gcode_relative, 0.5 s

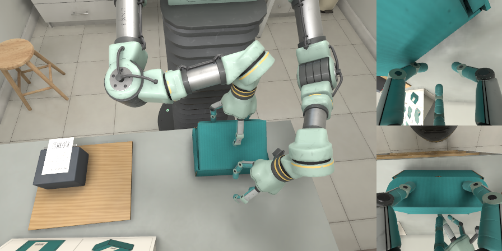R 426 32 127, 13 0 -99, 53 85 7, 105, tips 0 -61 146, 53 29 147, -52 30 147. L 602 41 61, 5 -42 -91, 23 89 -40, 56, tips 0 37 146, 29 -18 146, -32 -19 147. Base. Camera 708 -139 697, -46 5 -89, 10 100 1

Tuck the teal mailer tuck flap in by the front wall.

T1 G91 G1 X1.2 Y0.4 Z-23.1 A0.0 B-0.5 C0.0 S102.3
T2 G91 G1 X0.0 Y0.0 Z0.0 A0.0 B0.0 C0.0 S61.2
T2 M100 (index) 2.9 -1.3 0.7
